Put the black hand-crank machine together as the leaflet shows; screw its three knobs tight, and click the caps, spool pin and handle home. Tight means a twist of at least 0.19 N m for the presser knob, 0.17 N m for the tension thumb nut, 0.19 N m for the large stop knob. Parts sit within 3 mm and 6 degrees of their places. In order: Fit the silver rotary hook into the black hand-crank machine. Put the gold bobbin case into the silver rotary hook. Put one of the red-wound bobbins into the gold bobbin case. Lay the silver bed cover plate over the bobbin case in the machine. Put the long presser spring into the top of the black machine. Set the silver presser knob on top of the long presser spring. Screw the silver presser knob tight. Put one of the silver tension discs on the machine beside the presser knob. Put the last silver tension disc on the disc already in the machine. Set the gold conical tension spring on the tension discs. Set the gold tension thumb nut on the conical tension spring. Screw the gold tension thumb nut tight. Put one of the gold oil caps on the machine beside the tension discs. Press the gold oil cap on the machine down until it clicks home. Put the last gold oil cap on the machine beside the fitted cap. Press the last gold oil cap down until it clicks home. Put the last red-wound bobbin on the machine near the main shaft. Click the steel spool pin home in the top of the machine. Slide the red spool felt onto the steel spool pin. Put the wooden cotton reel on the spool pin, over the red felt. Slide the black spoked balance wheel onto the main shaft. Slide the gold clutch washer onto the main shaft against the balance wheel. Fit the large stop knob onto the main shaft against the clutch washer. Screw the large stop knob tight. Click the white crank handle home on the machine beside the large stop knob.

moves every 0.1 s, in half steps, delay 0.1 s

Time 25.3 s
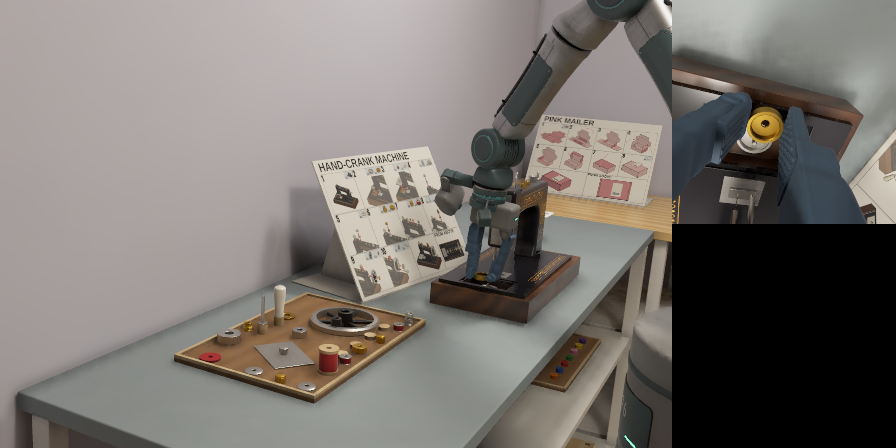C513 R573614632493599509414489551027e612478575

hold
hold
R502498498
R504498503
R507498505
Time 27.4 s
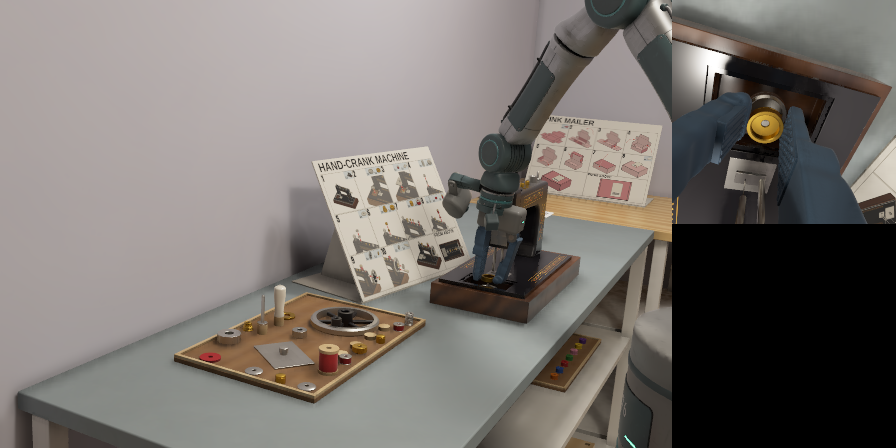C513 R578616640493599509414489550027e614480580

R503506496
R500504498
R500506498
R500506498
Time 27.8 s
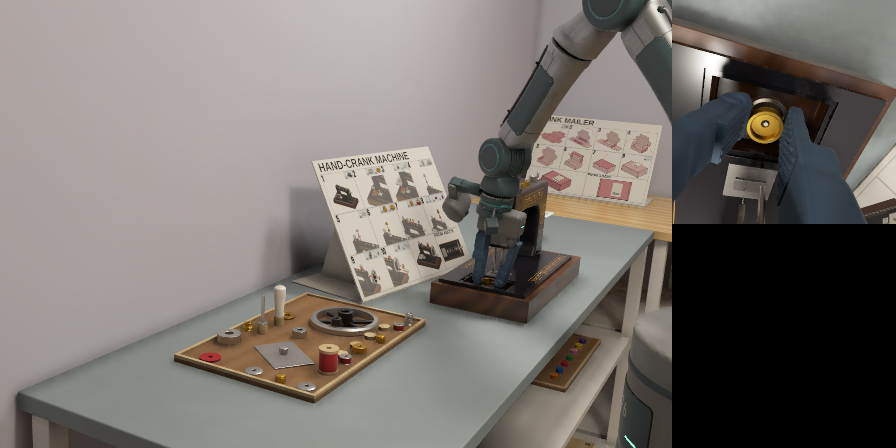C513 R578618639493599510414489550027e613481581

hold
hold
hold
R503498496500500500508
hold
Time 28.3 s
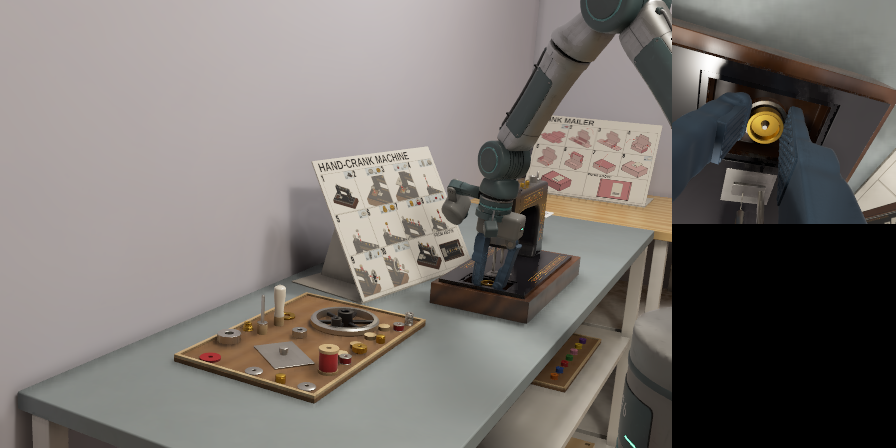C513 R578619639493599510414489550027e613482581

hold
hold
R500496500
R500494500
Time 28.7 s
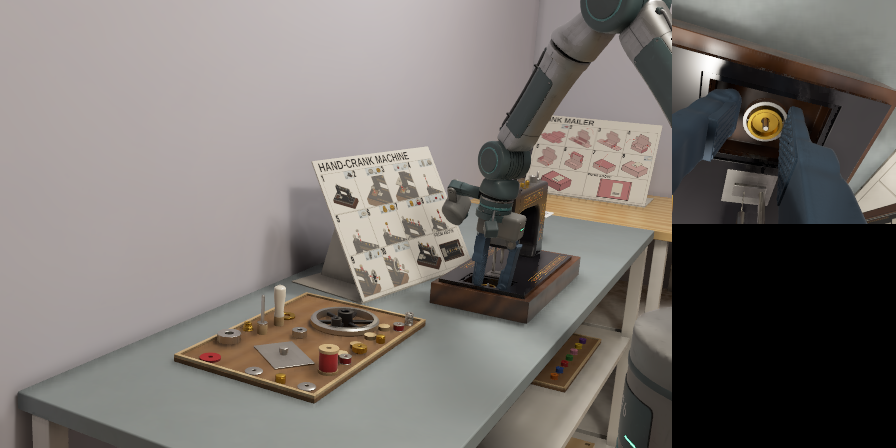C513 R578619639493599510414489550036e613482581

R500486500
R500472498
R500454498
R500438498
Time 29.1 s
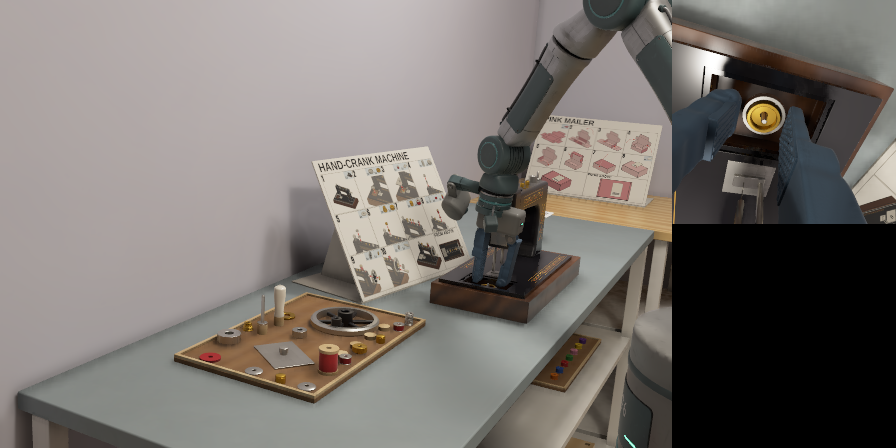C513 R577614640493599510414489550036e614479578

R500428498
R500428498
R495438493500494500491
R485456481500482502500
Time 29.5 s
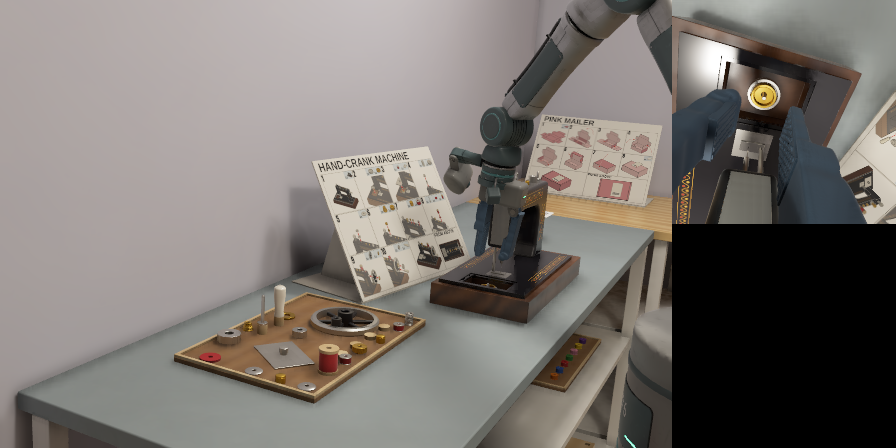C513 R577602639493599510414489550036e617474573

R473474469502468502500
R466488460501456504500
R463496457501448504500
R466500460499446504500
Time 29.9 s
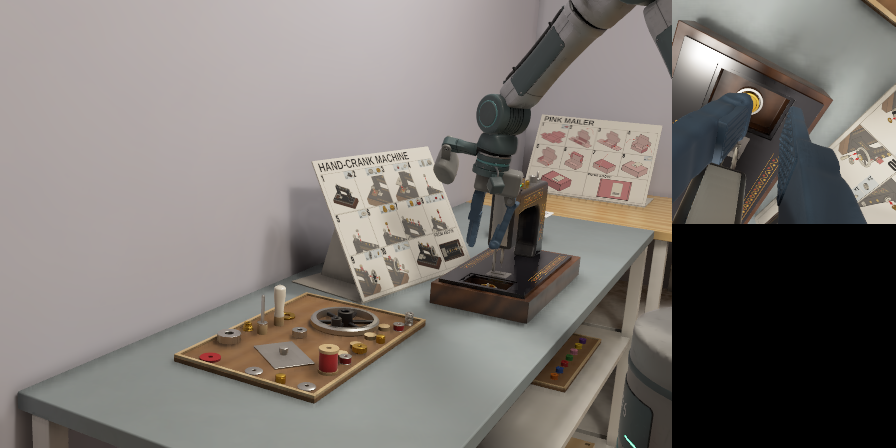C513 R570597632488599508403487522027e618471567

R467502464499446506500
R471506467499446506500
R473506467499446506500
R473506467499446506500
